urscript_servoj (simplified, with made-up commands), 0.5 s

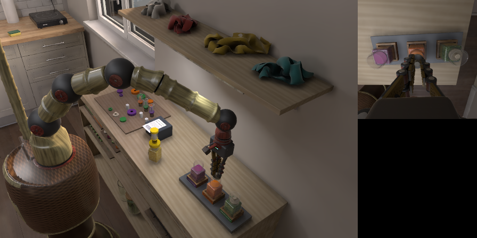R joints 46 38 20 60 0 63 -45, 550 -529 181, 0 0 -100, -1 -100 0, 12. Torso joints 272. Base. Camera -130 -1107 1112, 50 63 -60, 79 -61 2
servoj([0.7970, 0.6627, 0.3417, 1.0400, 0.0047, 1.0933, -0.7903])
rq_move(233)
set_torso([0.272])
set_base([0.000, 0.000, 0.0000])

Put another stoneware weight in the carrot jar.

servoj([0.7947, 0.6602, 0.3431, 1.0434, 0.0051, 1.0926, -0.7963])
rq_move(241)
